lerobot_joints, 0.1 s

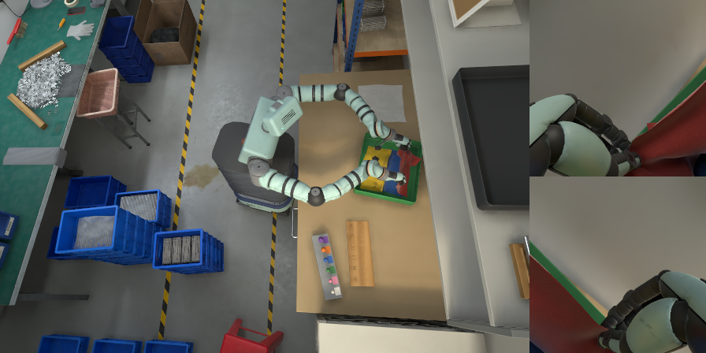R joints 114 43 -84 68 60 -62 89, 807 -86 97, 43 0 -90, 90 0 43, 0, tips 13 33 104, 18 43 103, 4 41 106. L joints 105 43 -68 69 56 -68 82, 808 100 98, 43 0 -90, -90 0 -43, 0, tips 17 -33 103, 18 -44 104, 3 -38 105. Torso joints 95. Base. Camera 503 -727 1592, -22 32 -92, 95 28 -13
{"right_j1.pos": 113.9, "right_j2.pos": 42.7, "right_j3.pos": -84.3, "right_j4.pos": 68.0, "right_j5.pos": 60.4, "right_j6.pos": -61.5, "right_j7.pos": 88.5, "right_grip.pos": 0, "right_thumb_x.pos": 13.0, "right_thumb_y.pos": 33.5, "right_thumb_z.pos": 104.0, "right_index_x.pos": 18.0, "right_index_y.pos": 43.3, "right_index_z.pos": 103.3, "right_middle_x.pos": 4.2, "right_middle_y.pos": 40.9, "right_middle_z.pos": 105.8, "left_j1.pos": 105.3, "left_j2.pos": 42.6, "left_j3.pos": -68.3, "left_j4.pos": 68.8, "left_j5.pos": 55.5, "left_j6.pos": -67.5, "left_j7.pos": 82.0, "left_grip.pos": 0, "left_thumb_x.pos": 17.4, "left_thumb_y.pos": -32.7, "left_thumb_z.pos": 103.2, "left_index_x.pos": 17.9, "left_index_y.pos": -43.9, "left_index_z.pos": 104.3, "left_middle_x.pos": 3.1, "left_middle_y.pos": -37.8, "left_middle_z.pos": 105.4, "t1.pos": 95.1, "forward.pos": 0.0, "left.pos": 0.0, "turn_left.pos": 0.0}

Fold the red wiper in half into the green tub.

{"right_j1.pos": 113.4, "right_j2.pos": 43.8, "right_j3.pos": -84.1, "right_j4.pos": 70.9, "right_j5.pos": 60.7, "right_j6.pos": -63.1, "right_j7.pos": 90.2, "right_grip.pos": 0, "right_thumb_x.pos": 17.3, "right_thumb_y.pos": 64.3, "right_thumb_z.pos": 86.4, "right_index_x.pos": 16.4, "right_index_y.pos": 28.7, "right_index_z.pos": 94.9, "right_middle_x.pos": 4.1, "right_middle_y.pos": 28.0, "right_middle_z.pos": 98.3, "left_j1.pos": 104.5, "left_j2.pos": 43.5, "left_j3.pos": -68.2, "left_j4.pos": 71.6, "left_j5.pos": 56.3, "left_j6.pos": -69.5, "left_j7.pos": 83.5, "left_grip.pos": 0, "left_thumb_x.pos": 17.3, "left_thumb_y.pos": -60.9, "left_thumb_z.pos": 88.0, "left_index_x.pos": 15.8, "left_index_y.pos": -25.5, "left_index_z.pos": 94.2, "left_middle_x.pos": 5.3, "left_middle_y.pos": -26.4, "left_middle_z.pos": 98.3, "t1.pos": 95.1, "forward.pos": 0.2, "left.pos": -0.1, "turn_left.pos": 0.0}
